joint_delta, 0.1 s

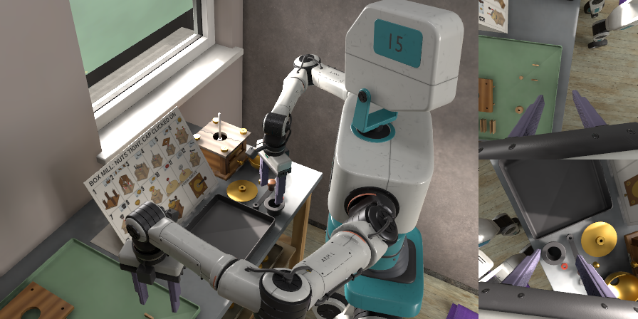R joints 78 46 -90 131 -102 89 43, 323 -153 85, 0 0 -100, 66 -75 0, 80. L joints 124 62 -121 91 -74 90 -67, 470 400 227, 0 0 -100, -100 3 0, 64. Torso joints 376. Base. Camera 137 1009 1215, 18 -74 -65, -97 -24 0

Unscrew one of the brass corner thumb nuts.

R518501541454543527706460 L499500500500500499500500 T501 B500500500
